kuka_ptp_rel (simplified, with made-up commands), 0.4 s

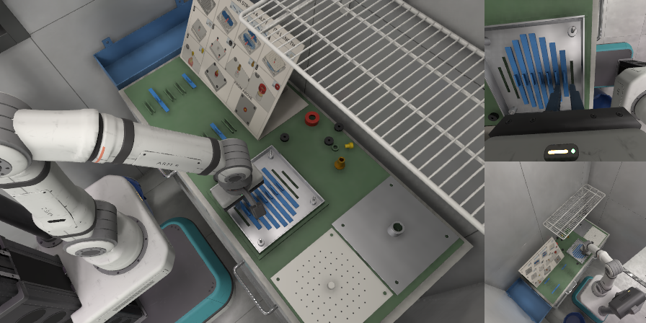R joints 26 3 129 0 48 -116, 384 -154 64, 0 0 -100, -100 0 0, 17. Torso joints 358. Base. Camera 262 -434 868, 21 41 -89, 80 -60 -9

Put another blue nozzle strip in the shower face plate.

PTP_REL {A1 -13.87, A2 -4.64, A3 2.49, A4 0.03, A5 2.11, A6 13.86}
GRIP(21.5)
